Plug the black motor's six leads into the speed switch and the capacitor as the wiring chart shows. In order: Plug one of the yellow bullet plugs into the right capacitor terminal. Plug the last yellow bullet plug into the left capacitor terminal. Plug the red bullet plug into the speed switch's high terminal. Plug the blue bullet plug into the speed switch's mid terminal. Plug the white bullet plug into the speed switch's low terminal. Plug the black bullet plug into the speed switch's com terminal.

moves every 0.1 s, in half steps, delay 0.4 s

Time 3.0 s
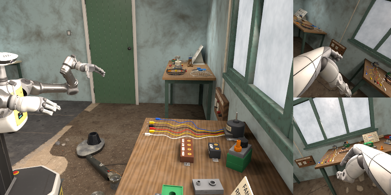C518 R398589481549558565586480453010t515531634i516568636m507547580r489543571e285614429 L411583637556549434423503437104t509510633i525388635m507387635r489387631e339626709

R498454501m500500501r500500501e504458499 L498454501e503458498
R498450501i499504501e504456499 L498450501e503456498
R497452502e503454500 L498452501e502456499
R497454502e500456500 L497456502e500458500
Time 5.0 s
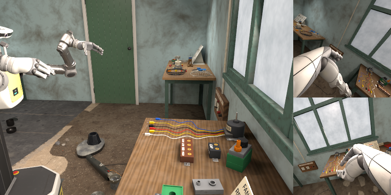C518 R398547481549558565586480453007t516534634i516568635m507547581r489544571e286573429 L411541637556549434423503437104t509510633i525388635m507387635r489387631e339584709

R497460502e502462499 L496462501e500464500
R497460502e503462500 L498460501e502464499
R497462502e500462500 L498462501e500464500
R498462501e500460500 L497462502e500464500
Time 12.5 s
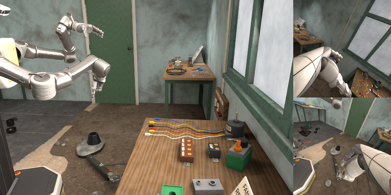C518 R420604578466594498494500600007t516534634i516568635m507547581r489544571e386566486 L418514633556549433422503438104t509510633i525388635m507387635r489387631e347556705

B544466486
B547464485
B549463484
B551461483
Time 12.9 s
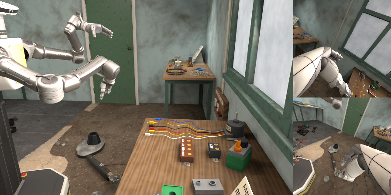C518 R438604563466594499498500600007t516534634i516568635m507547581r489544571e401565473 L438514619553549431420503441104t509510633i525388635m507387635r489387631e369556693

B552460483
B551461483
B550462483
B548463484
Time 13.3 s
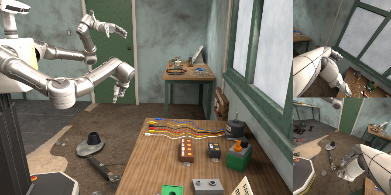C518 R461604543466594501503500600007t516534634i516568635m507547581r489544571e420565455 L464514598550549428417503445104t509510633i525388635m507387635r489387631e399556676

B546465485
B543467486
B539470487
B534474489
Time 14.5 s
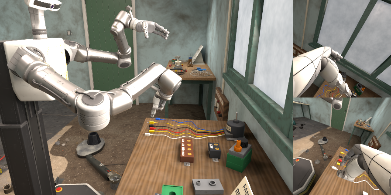C518 R509604493466594505514500599007t516534634i516568635m507547581r489544571e458565410 L518514547541549423411503454104t509510633i525388635m507387635r489387631e462556633

B534504492
B537505491
B534504491
B525503494
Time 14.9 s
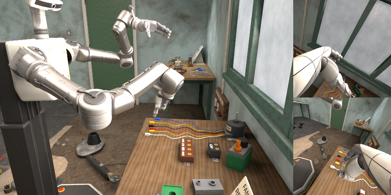C518 R514603492467594505515500599007t516534634i516568635m507547581r489544571e463566410 L523513547541549423411504455104t509510633i525388635m507387635r489387631e469556632

B513502497
hold
hold
hold
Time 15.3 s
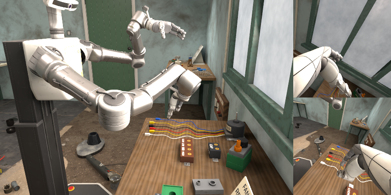C518 R530605490466594506517500599007t516534634i516568635m507547581r489544571e475565409 L541514545538549422410503457104t509510633i525388635m507387635r489387631e486556631

hold
hold
hold
hold
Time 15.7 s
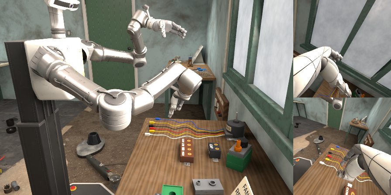C518 R528604490467594506517500598007t516534634i516568635m507547581r489544571e475565409 L539513545539549422410504457104t509510633i525388635m507387635r489387631e487556631

R494498502
R492508516500500503500 L497498500
R488520531502498509500
R485534546502496516500
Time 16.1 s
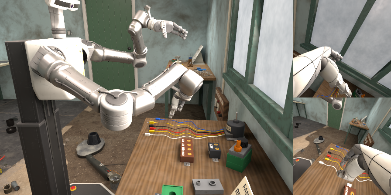C518 R529604490466594506517500598007t516534634i516568635m507547581r489544571e475565409 L540514545539549422410503457104t509510633i525388635m507387635r489387631e487556631

R482544559502494523500
R480546563503492528500
R480548563504492529500
R478552561503494528500
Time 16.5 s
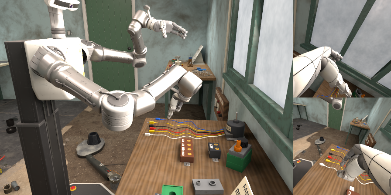C518 R527609496460591506516500599007t516534634i516568635m507547581r489544571e477569414 L540514544539549422410503457104t509510633i525388635m507387635r489387631e487556631

R480554557503494528500
R484550545502496523500
R487542532502496516500
R492530519500498507500
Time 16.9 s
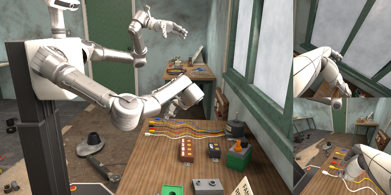C518 R522621512438578506510500600007t516534634i516568635m507547581r489544571e483576429 L540514545539549422410503457104t509510633i525388635m507387635r489387631e487556631

R496520508500500503500
R496510501
hold
hold
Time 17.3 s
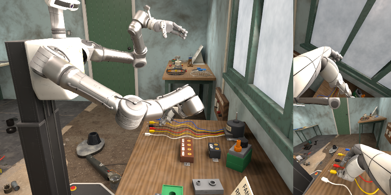C518 R519629518430571505507500600007t516534634i516568635m507547581r489544571e484581441 L540514545539549422410503457104t509510633i525388635m507387635r489387631e487556631

hold
R487500500
R474504499
R459514498502500499500
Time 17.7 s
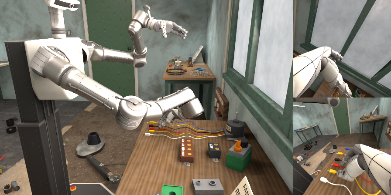C518 R519630518429571505507500600007t516534634i516568635m507547581r489544571e484581442 L540514545539549422410503457104t509510633i525388635m507387635r489387631e487556631

R452524499e478520474
R462526499 L496498498
R479522498
R490518500
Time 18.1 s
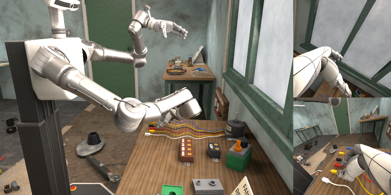C518 R514632518430571505507500600007t516534634i516568635m507547581r489544571e481584438 L540514545539549422410503457104t509510633i525388635m507387635r489387631e487556631

R496514501
R497508500
hold
Rt500499500
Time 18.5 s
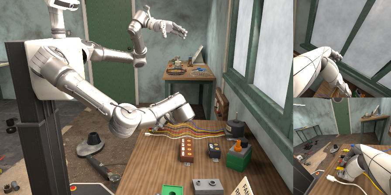C518 R509637518430571505507500600007t516534634i516568635m507547581r489544571e479587436 L540514545539549422410503457104t509510633i525388635m507387635r489387631e487556631

R497502500
hold
hold
Rt500500501i500499500
R496502501t500503500i500496500
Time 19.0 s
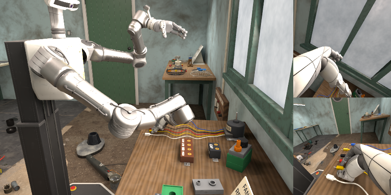C518 R509638519430571505507500600007t516534634i516568635m507547581r489544571e479588437 L540514545539549422410503457104t509510633i525388635m507387635r489387631e487556631

Rt501504500
Rt501505500i501496500
R496502501502500499500t501505500i501495500
Rt501505500
Rt501504500i500497500
Rt502516495i502486495m500500498r500500499
R494498499t504531486i505472486m500500496r500500497
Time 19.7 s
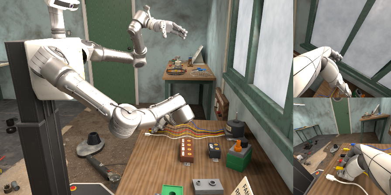C518 R509638519430571505507500600003t516536635i517563635m507547580r489544571e479587437 L540514545539549422410503457104t509510633i525388635m507387635r489387631e487556631

R496490498t505541478i508463477
R504472492500500497500t504537481i507466480m500500497r500500497
R511454484500500493500t503528487i505473486m500500497r500500497
R521444472498502481500t502520492i504480491m500500497r500500497
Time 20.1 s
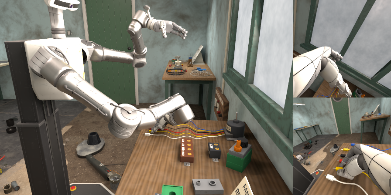C518 R509638519430571505507500600000t517539634i518561635m507547578r489544570e478588436 L540514545539549422410503457104t509510633i525388635m507387635r489387631e487556631

R531442462498502471500t501517494i503482493m500500497r500500497
R536448458498502467500t501519493i500480491m500500497r500501497
R535458456498502464500t503524490i497477488m500500497r500501497
R535464456498502464500t503520492i502480491m500500497r500501497
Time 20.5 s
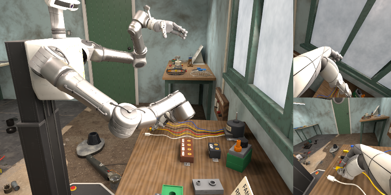C518 R511631516433574505507500600000t517539634i518561635m507547575r489544567e479583431 L540514545539549422410503457104t509510633i525388635m507387635r489387631e487556631

R536466455496502465500t502518493i503483493m500500497r500501497
R538470454496504465500t502518493m500501497e490472460
R538474454498504464500t502518494r500501499
R538476454497502462500t502519493
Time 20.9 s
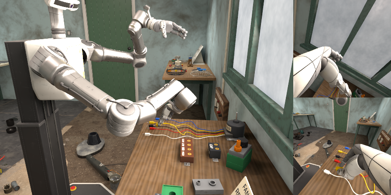C518 R520622507455589505509499600000t517539634i517561635m507547571r489545563e477577420 L540514545539549422410503457104t509510633i525388635m507387635r489387631e487556631

R538478454495502464500t502519493
R538482454496502465500t502519493
R538484454498502464500t502519493
R540486453498502464500t502519493
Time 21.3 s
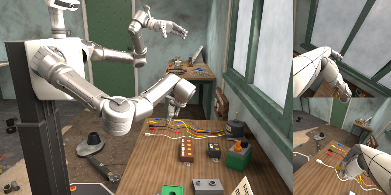C518 R530616497481598503511499599000t517538634i517561635m507548568r489546560e474572411 L540514545539549422410503457104t509510633i525388635m507387635r489387631e487556631

R540488453496504465500t502519493
R541490454495504464500t502521493i503481492
R541492454497502462500t503525490i504477489
R541494454497502462500t503529488i505474487
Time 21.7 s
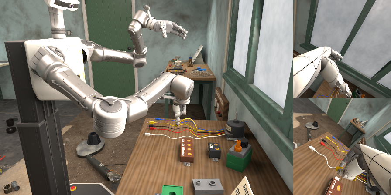C518 R540612487508600501513498599000t517538634i517561635m507549568r489546560e469570404 L540514545539549422410503457104t509510633i525388635m507387635r489387631e487556631

R541498452497502462500t504532485i506470484
R542502453497502462500t505536482i506467481
R544506452496504465500t505539480i507464478
R547512452496504465500t505539480
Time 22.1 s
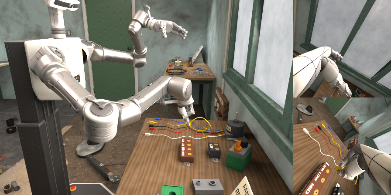C518 R551610476535594498514497599000t517539634i518560635m507549568r489546560e462571398 L540514544539549422410503457104t509510633i525388635m507387635r489387631e487556631

R547518452496502465500t505538480
R543526458498502474500t505539479
R538530467499502486500t505538480
R526528481500502493500t505538480
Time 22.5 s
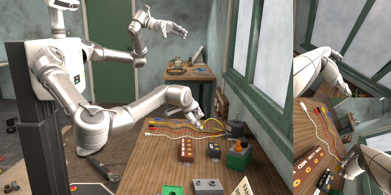C518 R562611465558581495515495599000t517539634i517560635m507548568r489546560e457576396 L540514544539549422410503457104t509510633i525388635m507387635r489387631e487556631

R514522492t505538480
R506514498t504535482i507466480
R502508499t503528488i505473487m500501499r500501499
Rt502520492i504480491m500501498
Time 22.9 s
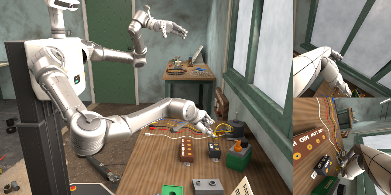C518 R572616456570571493515494599000t517539634i517560635m507548568r489546560e456579397 L540514544539549422410503457104t509510633i525388635m507387635r489387631e487556631

Rt502517494i503483493m500500499
Rt502517494i500482492
Rt502517494i496482492m500500501
hold
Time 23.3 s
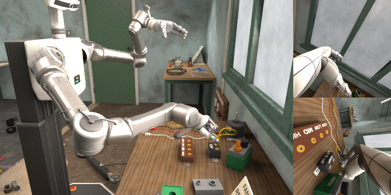C518 R574620455571570493516494599000t517539634i518561635m507549567r489547560e456580398 L540514544539549422410503457104t509510633i525388635m507387635r489387631e487556631

hold
hold
Rt503519493i503483493r500500501
hold
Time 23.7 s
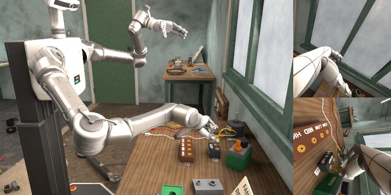C518 R573620456571570493516494599000t517538634i518561635m507549567r489547559e456580398 L540514544539549422410503457104t509510633i525388635m507387635r489387631e487556631

hold
hold
R498502504
R496506508
